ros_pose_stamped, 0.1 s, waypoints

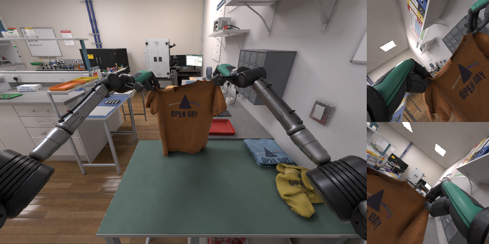R 772 -145 1295, 68 16 -71, 69 18 70, 0, tips 15 47 121, 21 58 126, 4 55 124, -12 51 122, -28 53 109. L 769 125 1270, 61 -35 -71, -61 36 -70, 0, tips 15 -49 121, 21 -59 127, 4 -54 125, -13 -48 122, -27 -50 109. Base. Head 0 26. Camera 105 1 1449, 89 0 -46, 0 -100 0
right_pose: {position: {x: 0.7718, y: -0.1452, z: 1.2946}, orientation: {x: 0.568, y: 0.730, z: 0.297, w: 0.237}}
right_gripper: {position: 0.0000}
right_thumb: {thumb_x: 0.0151, thumb_y: 0.0466, thumb_z: 0.1205}
right_index: {index_x: 0.0206, index_y: 0.0585, index_z: 0.1258}
right_middle: {middle_x: 0.0038, middle_y: 0.0548, middle_z: 0.1244}
right_ring: {ring_x: -0.0124, ring_y: 0.0509, ring_z: 0.1220}
right_little: {little_x: -0.0276, little_y: 0.0528, little_z: 0.1094}
left_pose: {position: {x: 0.7692, y: 0.1251, z: 1.2700}, orientation: {x: -0.460, y: 0.802, z: -0.330, w: 0.190}}
left_gripper: {position: 0.0000}
left_thumb: {thumb_x: 0.0148, thumb_y: -0.0492, thumb_z: 0.1210}
left_index: {index_x: 0.0214, index_y: -0.0587, index_z: 0.1273}
left_middle: {middle_x: 0.0039, middle_y: -0.0539, middle_z: 0.1249}
left_ring: {ring_x: -0.0127, ring_y: -0.0482, ring_z: 0.1219}
left_little: {little_x: -0.0273, little_y: -0.0499, little_z: 0.1089}
base: {forward: 0.0000, left: 0.0000, turn_left: 0.000}
head: {pan: 0.000, tilt: 0.456}

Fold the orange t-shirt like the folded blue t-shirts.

right_pose: {position: {x: 0.7711, y: -0.1702, z: 1.2951}, orientation: {x: 0.568, y: 0.730, z: 0.297, w: 0.237}}
right_thumb: {thumb_x: 0.0187, thumb_y: 0.0648, thumb_z: 0.1113}
right_index: {index_x: 0.0197, index_y: 0.0396, index_z: 0.1178}
right_middle: {middle_x: 0.0042, middle_y: 0.0490, middle_z: 0.1213}
right_little: {little_x: -0.0275, little_y: 0.0542, little_z: 0.1093}
left_pose: {position: {x: 0.7678, y: 0.1000, z: 1.2636}, orientation: {x: -0.460, y: 0.802, z: -0.329, w: 0.191}}
left_thumb: {thumb_x: 0.0192, thumb_y: -0.0684, thumb_z: 0.1098}
left_index: {index_x: 0.0200, index_y: -0.0362, index_z: 0.1182}
left_middle: {middle_x: 0.0047, middle_y: -0.0463, middle_z: 0.1211}
left_little: {little_x: -0.0271, little_y: -0.0517, little_z: 0.1089}
base: {forward: -0.0002, left: 0.0000, turn_left: 0.000}
head: {pan: -0.001, tilt: 0.458}
